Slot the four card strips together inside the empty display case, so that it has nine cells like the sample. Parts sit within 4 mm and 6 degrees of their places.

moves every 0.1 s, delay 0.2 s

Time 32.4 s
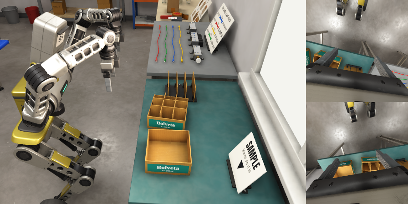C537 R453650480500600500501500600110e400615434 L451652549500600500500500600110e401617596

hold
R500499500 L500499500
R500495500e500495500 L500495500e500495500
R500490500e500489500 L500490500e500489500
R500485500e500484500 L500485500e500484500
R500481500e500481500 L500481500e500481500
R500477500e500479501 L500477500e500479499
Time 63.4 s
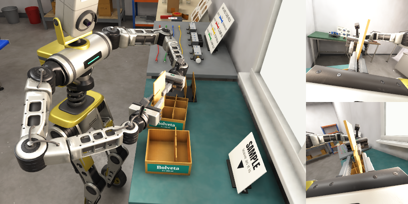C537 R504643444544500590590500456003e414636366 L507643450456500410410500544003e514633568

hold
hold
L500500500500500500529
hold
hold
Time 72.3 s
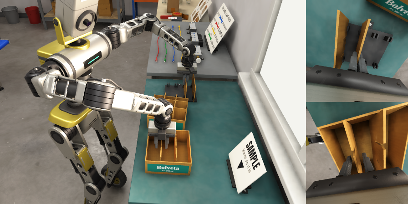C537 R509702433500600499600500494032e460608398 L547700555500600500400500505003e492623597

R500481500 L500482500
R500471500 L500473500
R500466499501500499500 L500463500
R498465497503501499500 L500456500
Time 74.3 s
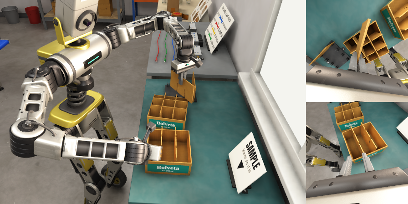C537 R498675404524568569596494472032e415620365 L534666501500600500418500443003e513611570

R492494477517504496500 L488499450499483500500
R492494478517504496500 L488499450499482500500
R493495479516503496500 L488499450500482500500
R494495483513503497500 L488499450500483499500
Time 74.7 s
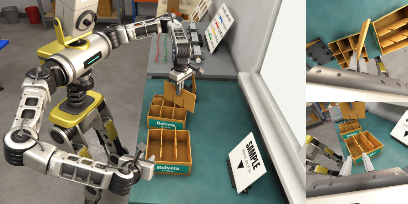C537 R494672393533543584593497464032e409628364 L528665476500600500438500422003e520607545

R496497489509502498500 L488499450499483499500
R498498494 L487499450499483500500
R500500498502500499500e501498501 L487499450500483500500
L488499450500483500500
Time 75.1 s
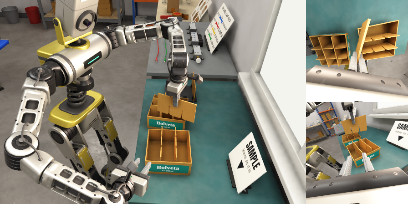C537 R492670387538527588592500461032e408631365 L524665457500600500458500409003e520607529

R500500500 L489501453499484499500
L490504459499485499500
L492506468499488500500
L495508479500493500500
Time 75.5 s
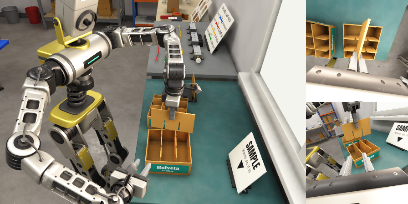C537 R492670386538525589592500461032e409631365 L518665433500600500485500401003e512608503

L498507489500497500500
L500505496
hold
hold
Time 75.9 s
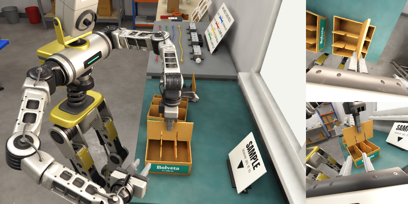C537 R492670386538525589592500461032e409631365 L516668425500600500494500400003e508610496

hold
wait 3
L500505500
L500511500500499499500
L500515501
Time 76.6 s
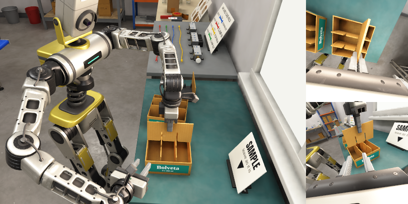C537 R492670386538526589592500461032e409631365 L516669425500600500494500400003e508610497

L500515501
L500514500
L500513500
L500511500
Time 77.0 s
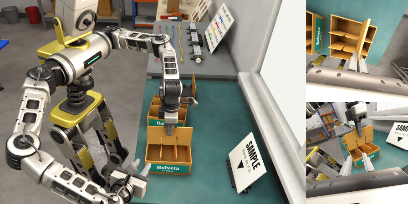C537 R492670386538526589592500461032e409631365 L516675425500600500495500400003e509614497

L499509500
L500509500
L500510500
L500514500
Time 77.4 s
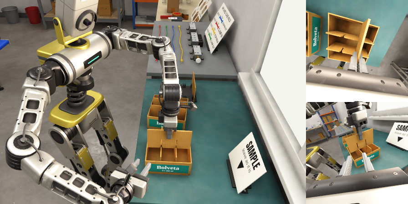C537 R492670386538526589592500461032e409631365 L516679425500600500495500400003e509615497

L500518499
L500523500
L500526500
L500527500
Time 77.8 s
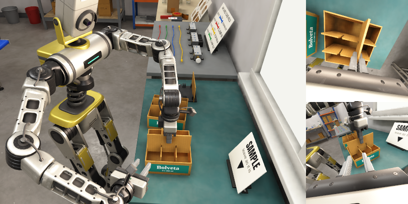C537 R492670386538526589592500461032e409631365 L516686425500600500495500400003e509619496

L500525500
L500521500
L500517500
L500511500
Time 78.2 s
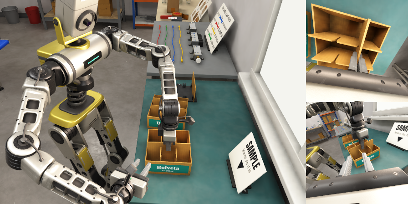C537 R492670386538526589592500461032e409631365 L516698425500600500495500400003e508626495

L500507500
hold
hold
hold
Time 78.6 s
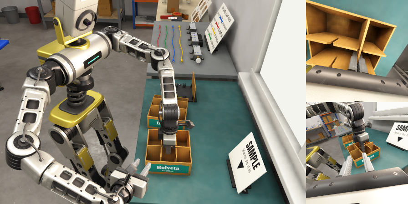C537 R492670386538526589592500461032e409631365 L516701425500600500495500400003e507628494

L500502500500500500529
hold
hold
hold
L500496500
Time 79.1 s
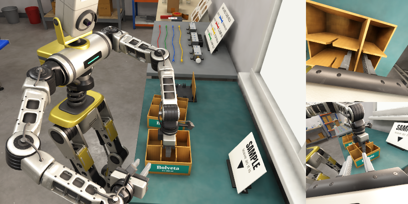C537 R492670386538526589592500461032e409631365 L516702425500600501495501400032e507628494

L501489500
L501480500
L500470500
L500465504500502500500
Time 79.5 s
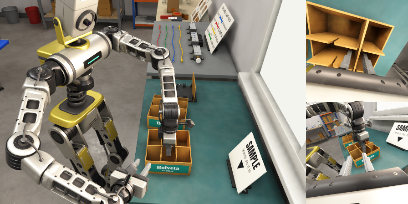C537 R492670386538525589592500461032e409631365 L516699425501600500495500400032e508627494

L503465511500504500500e508474512
L508471521500507500500e513479524
L512480533500511500500e518486534
L515490542500515501500e519490542
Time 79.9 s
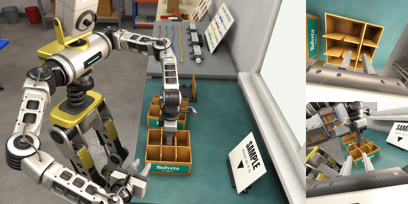C537 R492670386538525589592500461032e409631365 L517684428501600500491500400032e510618498

L516497548500517501500
L517499551501518500500
L518498551501518500500
L518499551501518500500
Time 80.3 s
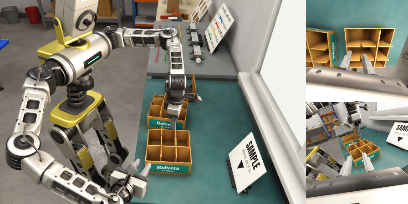C537 R492670386538525589592500461032e409631365 L524680450501600500465500406032e519613521

L518500552500518500500
L517500552500517501500
L518499551501517501500
L518499551501518500500
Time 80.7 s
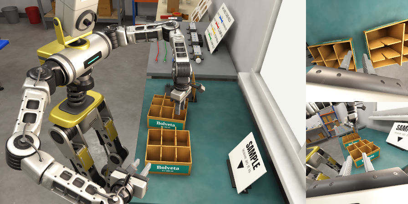C537 R492670386538525589592500461032e409631365 L531680470501600499444500417032e521612538

L518499551500518500500
L517499551500518500500e488500541
L517499551501518500500e486499538
L518499551501518500500
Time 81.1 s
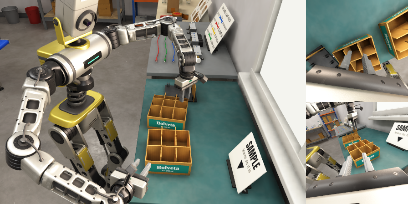C537 R492670386538525589592500461032e409631365 L540679495500600499422500438032e517613563

L518500552500518500500
L518500552500518500500
L518499551501518500500
L518499551501518500500
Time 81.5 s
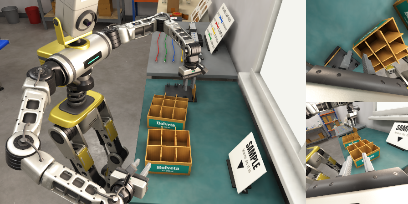C537 R492670386538525589592500461032e409631365 L547679518500600499408500461032e509615579

L517499551500518500500
L517500550500518500500
L517501548501518500500
L515505541501515500500
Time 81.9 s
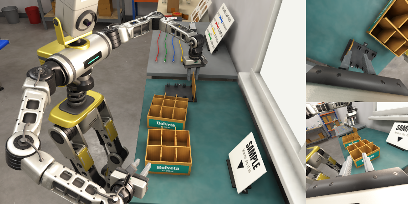C537 R492670386538525589592500461032e409631365 L554678537500600499401500483032e503617587

L511511531500511500500
L507516520500507500500
L503517509
L501514502
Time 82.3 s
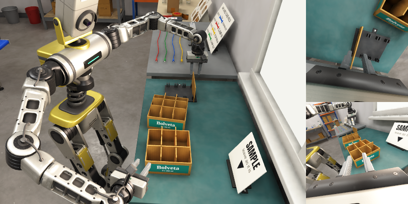C537 R492670386538526589592500461032e409631365 L559683554499600499400499504032e498619592

L500508500e500498499
L500503500
hold
hold
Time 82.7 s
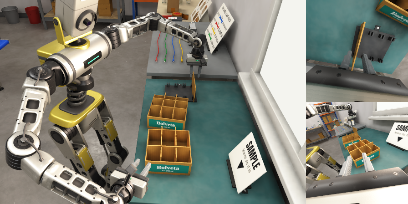C537 R492670386538525589592500461032e409631365 L560687555500600500400500505032e499619591

hold
L500505499
L500510499
L500515500
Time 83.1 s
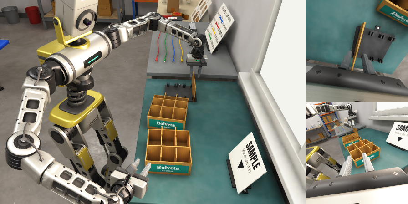C537 R492670386538525589592500461032e409631365 L560688555500600500400500505032e499620591

L500518500
L500519500
L500519500
L500516500
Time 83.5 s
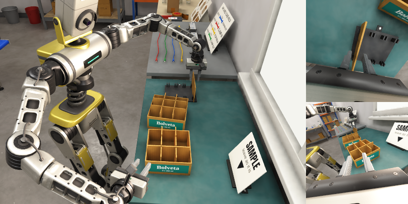C537 R492670386538526589592500461032e409631365 L560695555500600500400500505032e500621590

L500512500
hold
hold
L500500500
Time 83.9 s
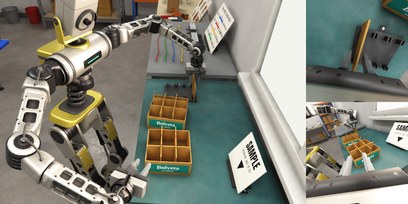C537 R492670386538526589592500461032e409631365 L560700555500600500400500505032e501622589

hold
L500500500500501500468
hold
hold
hold
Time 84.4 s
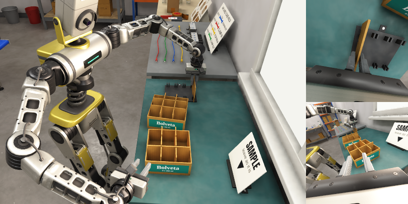C537 R492670386538526589592500461032e409631365 L560700555500600500400500505004e501622589

L500499500
L500494500
L500486500
L500475500
L500466500
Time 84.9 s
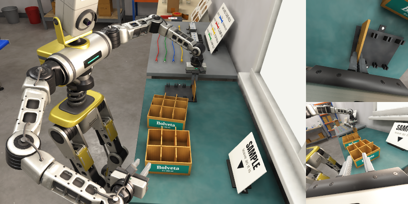C537 R492670386538526589592500461032e409631365 L560697555500600500400500505003e500622590

L500458500
L499454499500499500500
L498455495500498500500
L496460489500495500500e502489497
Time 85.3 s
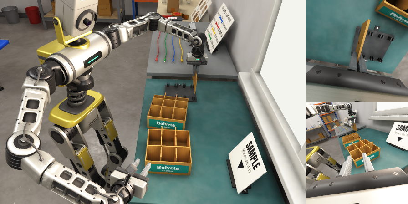C537 R492670386538525589592500461032e409631365 L560682555500600500400500505003e499620591

L492471478500491501500
L488483468501487501500
L484493459501485500500
L483497454500483500500
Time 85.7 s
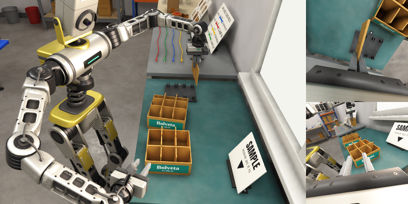C537 R492670386538526589592500461032e409631365 L556667546500600500400500492003e500615590

L482499453499481500500
L482499453499481500500e514491481
L482499453499481500500
L482499452500481500500
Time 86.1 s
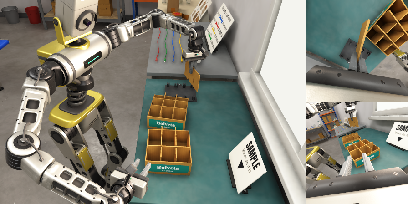C537 R492670386538526589592500461032e409631365 L549666525500600500406500466003e505612583

L481500452500481500500
L482499453500481500500
L482499453499481500500
L482499453499481500500e513491465
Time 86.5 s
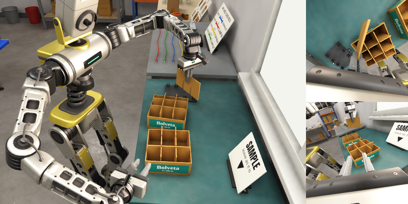C537 R492670386538526589592500461032e409631365 L542666507500600501417501444003e511610574

L482499453500481500500e511489463
L483499453500481500500
L482499453499481500500
L482499453499481500500
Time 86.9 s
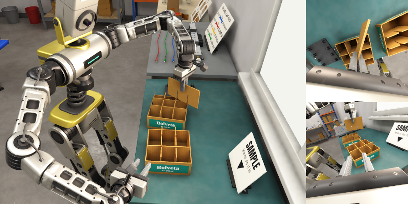C537 R492670386538526589592500461032e409631365 L534665486500600501437501423003e517606559

L482499453500481500500
L482499453500481500500
L482499453499481500500
L482499454499482500500
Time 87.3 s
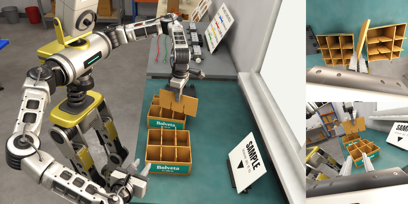C537 R492670386538526589592500461032e409631365 L526665466500600501461501408003e520604540

L484502458500484500500
L486505463500486500500
L490507474499489500500
L494507485499494500500
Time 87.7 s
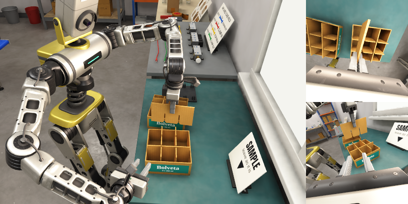C537 R492670386538526589592500461032e409631365 L518666445500600501489501401003e516604516

L498506494500497500500
L500504498500499500500
hold
hold
